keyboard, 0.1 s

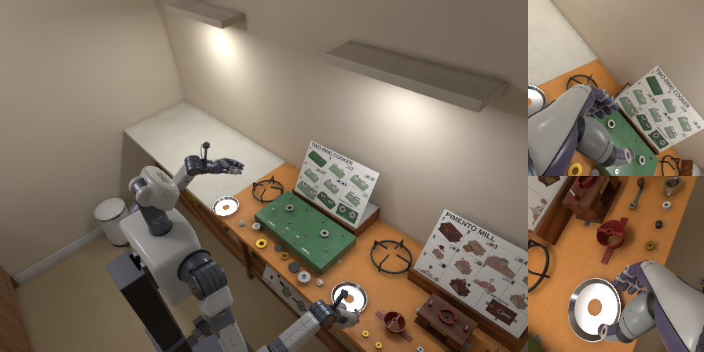R 188 1354 721, 15 59 79, 73 48 -50, 65, tips 15 7 124, 21 86 126, 4 87 125, -12 87 122, -27 87 110. L -226 1031 1246, 91 39 -17, -3 -35 -94, 65, tips 15 -6 125, 21 -86 126, 4 -86 125, -12 -87 122, -27 -87 110. Base. Camera 2323, -7 66 75, 99 11 0

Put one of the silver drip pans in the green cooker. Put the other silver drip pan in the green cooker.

R> d4 f2 w1 k1 j1 x21 thumb 0 3 0 index 0 -4 0 middle 0 -4 0 ring 0 -4 0 little 0 -1 0 L> a11 f17 w12 k1 q1 j2 x21 thumb 0 -3 0 index 0 4 0 middle 0 4 0 ring 0 4 0 little 0 2 0
